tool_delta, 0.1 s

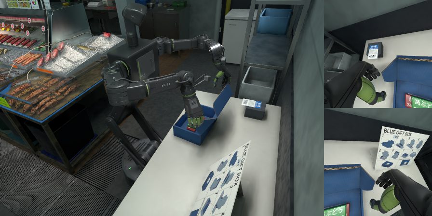R 121 642 752, 1 93 35, 32 33 -89, 45, tips 15 17 124, 21 77 126, 4 76 125, -13 77 122, -28 79 109. L 306 642 1038, -32 93 -15, -94 -34 -8, 45, tips 15 -16 125, 21 -77 125, 4 -76 126, -12 -77 122, -28 -79 109. Base. Camera 870, -4 60 80, 100 7 0

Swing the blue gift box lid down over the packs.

R496506498500501497499t500500500i500501500m500500500r500500500l500500500 L496494498500500503499t500501500i500500500m500500500r500501500l500501499 B500500500
